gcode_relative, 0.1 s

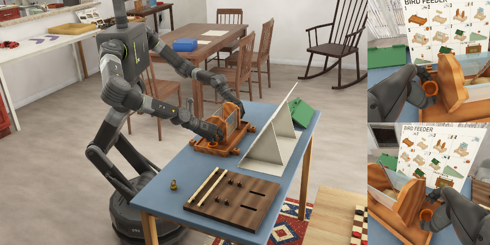R 482 -263 78, 6 54 -84, 100 -9 1, 55, tips 15 12 125, 24 81 125, 6 82 126, -10 40 66, -21 39 59. L 551 -14 60, -5 -54 -84, -100 9 0, 40, tips 15 -18 125, 24 -72 125, 6 -74 125, -10 -43 56, -22 -42 51. Base. Camera 740 -1654 860, -24 86 -44, 97 23 -8

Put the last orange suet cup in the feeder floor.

T1 G91 G1 X0.0 Y0.0 Z0.0 A0.0 B0.0 C0.0 S55.2
T2 G91 G1 X-1.0 Y0.6 Z-1.3 A0.7 B0.1 C0.0 S25.1
